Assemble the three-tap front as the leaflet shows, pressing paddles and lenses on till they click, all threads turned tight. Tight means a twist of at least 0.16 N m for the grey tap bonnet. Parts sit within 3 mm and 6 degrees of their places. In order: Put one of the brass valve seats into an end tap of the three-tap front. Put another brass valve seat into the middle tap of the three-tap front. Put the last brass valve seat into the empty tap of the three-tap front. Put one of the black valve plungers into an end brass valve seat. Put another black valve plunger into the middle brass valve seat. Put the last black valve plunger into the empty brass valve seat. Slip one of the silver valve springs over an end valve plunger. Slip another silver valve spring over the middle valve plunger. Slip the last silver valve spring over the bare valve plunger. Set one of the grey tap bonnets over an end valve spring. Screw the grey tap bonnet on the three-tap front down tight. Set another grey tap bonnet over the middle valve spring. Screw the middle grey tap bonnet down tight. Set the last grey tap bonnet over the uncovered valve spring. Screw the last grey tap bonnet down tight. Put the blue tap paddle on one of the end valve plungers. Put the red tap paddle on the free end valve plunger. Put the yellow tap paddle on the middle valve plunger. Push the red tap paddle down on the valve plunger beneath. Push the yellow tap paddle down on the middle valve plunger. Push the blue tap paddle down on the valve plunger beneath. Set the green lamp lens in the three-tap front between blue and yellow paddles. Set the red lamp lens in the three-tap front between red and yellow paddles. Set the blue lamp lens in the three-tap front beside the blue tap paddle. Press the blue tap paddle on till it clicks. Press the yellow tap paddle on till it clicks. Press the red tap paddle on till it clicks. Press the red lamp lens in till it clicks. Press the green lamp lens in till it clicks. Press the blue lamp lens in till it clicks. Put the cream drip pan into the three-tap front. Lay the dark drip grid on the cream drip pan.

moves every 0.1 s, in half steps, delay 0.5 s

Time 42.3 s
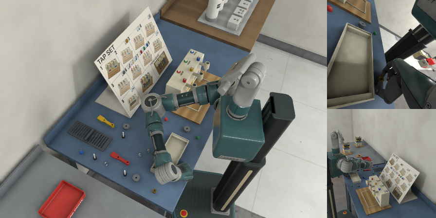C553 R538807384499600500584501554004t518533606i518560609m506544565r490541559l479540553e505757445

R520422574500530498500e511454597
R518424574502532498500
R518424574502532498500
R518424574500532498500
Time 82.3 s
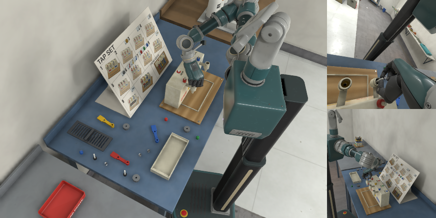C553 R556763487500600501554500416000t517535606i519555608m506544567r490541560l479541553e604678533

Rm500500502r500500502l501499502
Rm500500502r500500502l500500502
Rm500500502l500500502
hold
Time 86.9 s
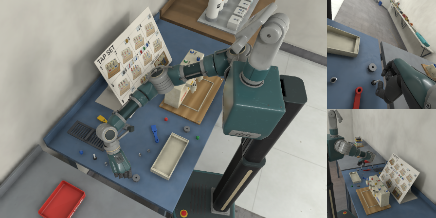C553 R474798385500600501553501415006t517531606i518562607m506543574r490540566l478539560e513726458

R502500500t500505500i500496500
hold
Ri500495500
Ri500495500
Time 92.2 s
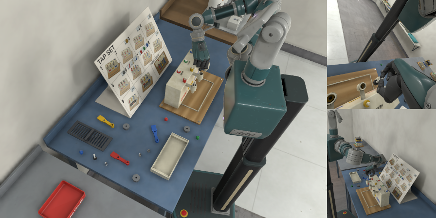C553 R564748504500600500530500405000t517537606i519554608m506544567r491541559l479540554e626667523

hold
R498508498
R500516498
R500520498
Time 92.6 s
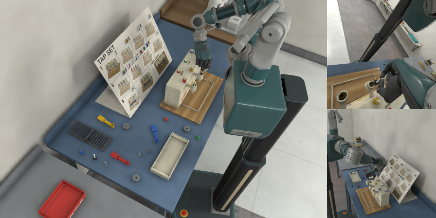C553 R566751507501600500530500405000t517537606i519554608m506544567r491541559l479540554e626667523

R500520498
R500520498
R500520498
R500520498
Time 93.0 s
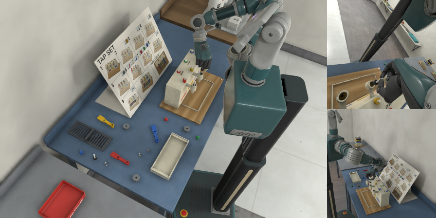C553 R566753507501600500530500405000t517537606i519554608m506544567r491541559l479540554e625667523

R500520498
R498520498
R499520496
R500516498
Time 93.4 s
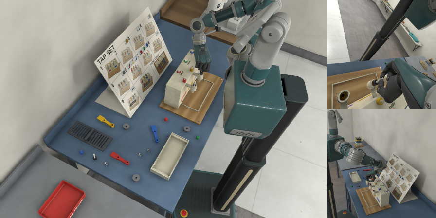C553 R566757507501600500530500405000t517537606i519554608m506544567r491541559l479540554e624668524

R500510498t501502499m500500499
R500506498t500501500i500499500m500500499
Rt500499500i500501500m500500501
Rt500499500m500500501
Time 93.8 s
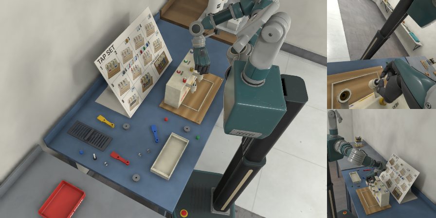C553 R566762507501600500530500405000t517537606i519554608m506544567r491541559l479540554e621669526

Rt500498500i500502500
Rt500497500i500503500
Rt500494501i499507499m500500501r500500501l500500501
Rt500495500i499508499m500500504r500499503l500500502
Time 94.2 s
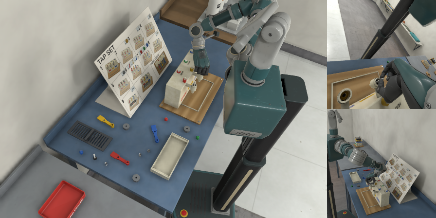C553 R566764507501600500530500405000t517536607i519554609m507544567r491541559l479540554e620669526

Rt500498500m500500505r500499505l500500503
Rm500500505
Rl500500502
Rr499500502l500500502
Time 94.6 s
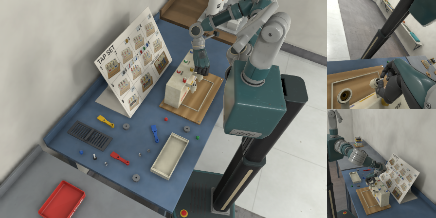C553 R566763507501600500530500405003t517533607i519558608m507544568r491541560l479540554e620669526

Ri500499500
Rl500499501
hold
R498496498m500500501l501499501
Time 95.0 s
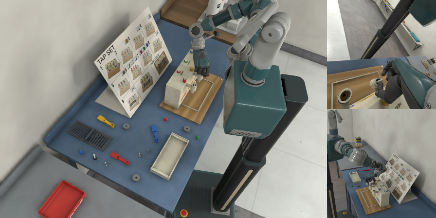C553 R566763507501600500530500405008t517531607i518564608m507543574r490540565l478540558e620669526

R498484498t500503499i500498499m500500499r500500499l501500500
R495468495t500500499i499500500m500500501r501500500l500500501
R485448484502504500500i500499500
R470442471502508500500t500499500e513504495
R446462451500514500500
R424492438498516500500r499500500
R415514431498518500500
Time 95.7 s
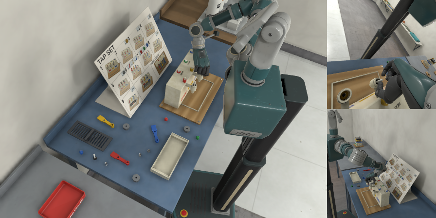C553 R566761507501600500530500405006t517532606i518563607m507543573r490540566l479539559e621669525

R413524431500518500500
R415528430500520500500
R418528428500520500500
R418528428500522502500
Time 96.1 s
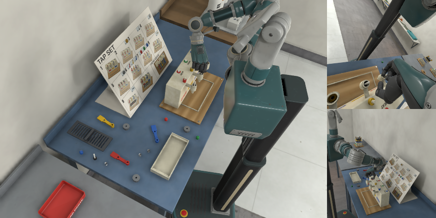C553 R558752499500600501522500403007t517531606i518562607m507543575r491540566l478539560e618672527

R417528430502522502500
R419528430502522502500
R419528430500522502500
R419528430500522502500
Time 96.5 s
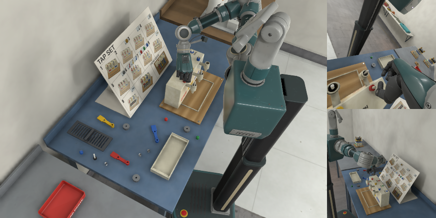C553 R541757487501600500511500401007t517531606i518562607m507543575r490540566l478539560e606678532

R419528430502522502500e411542484
R419528430502522502500e414536481
R417528430500524502500
R419528430500524502500
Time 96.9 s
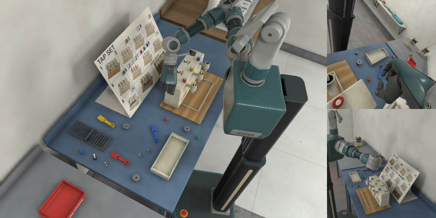C553 R524762473501600500495500400007t517531606i518562607m507543575r490540566l478539560e587689535

R419528430502522502500
R419528430502522502500
R419528430502522502500
R419528432502522500500
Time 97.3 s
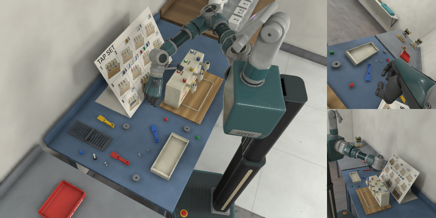C553 R504769456501600500477500403007t517531606i518562607m507543575r490540566l478539560e563700530

R419528432502522500500e425524440
R419528432500522502500
R419528432502520502500
R419528432502520502500
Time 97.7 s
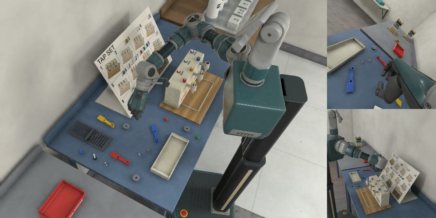C553 R486775442501600500462500408007t517531606i518562607m507543575r490540566l478539560e545709520

R419528430502520502500
R419530432502518502500
R420530435500516502500
R431528443500514502500
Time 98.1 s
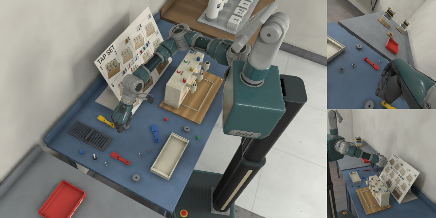C553 R470780429501600500449500414007t517531606i518562607m507543575r490540566l478539560e533713510

R445528453502510502500
R464524469
R479520483
R491510494
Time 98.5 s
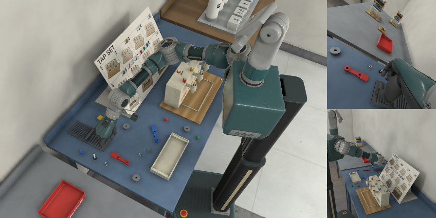C553 R450787413501600500437500422007t517531606i518562607m507543575r490540566l478539560e518720487

R498504498
R502500498
hold
R502500498
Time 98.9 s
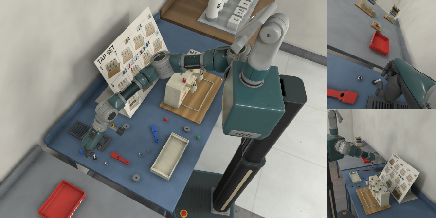C553 R440792405501600500433500426007t517531606i518562607m507543575r490540566l478539560e515722476

R498510502
R493520503e496504483
R496528501
R498526500
R502522498
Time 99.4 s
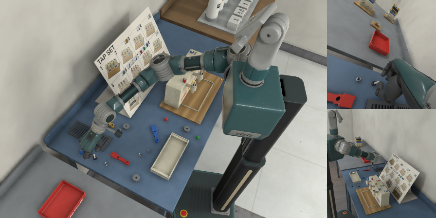C553 R439794404500600500433500426007t517531606i518562607m507543575r490540566l478539560e514723474

R502514498
R502508498
hold
hold
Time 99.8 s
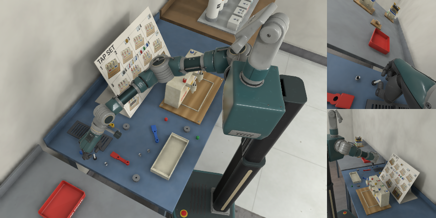C553 R437798405500600500433500426007t517531606i518562607m507543575r490540566l478539560e514724471

Rt500502500i500498500
Rt500505500i500495500
hold
Ri500495500
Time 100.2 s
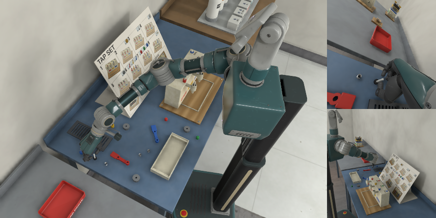C553 R437801405500600500433500426007t517531606i518562607m507543575r490540566l478539560e515725470

Rt500502500i500495500
Ri500495500
Rt500502500i501495500
Rt500499499i500499499m500500499l501500499
Rt501501498i501498498m500500497r500501498l501500497
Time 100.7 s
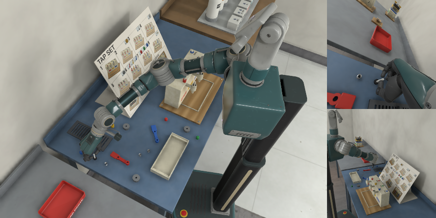C553 R437801405500600500433500426000t517535606i518558608m507543575r490540566l478539560e515725469

Rr500500497
Rt500503499i500497499m500500497r500500497
Rm500500497r500500497l500500498
Rt500503500m500500497r500500497l500500498
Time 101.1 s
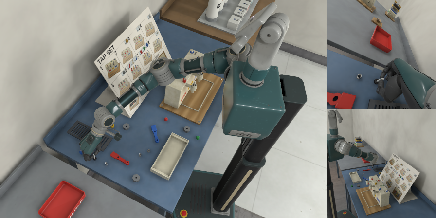C553 R437801405500600500433500426000t517536606i519554608m507543575r490540566l478539560e515725470

R502496498m500500497l500500498
R506488501m500500497r500501498l500501498
R511478507m500501498
R524466520
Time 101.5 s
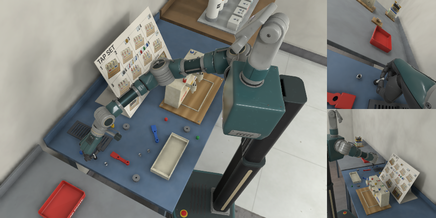C553 R437801405500600500433500426000t518536605i519553607m507543571r490540563l479539557e515725470

R541456534
R562454553500496498500
R576458564500494498500e539474599
R579458567500492498500e547470599
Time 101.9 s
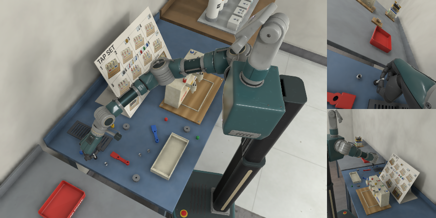C553 R438800405500600500433500426000t517536606i519553608m507544567r490540560l478540554e515725472

R581460568500492498500e553470592
R581460568500492498500
R581460570500492500500
R581460570498490500500
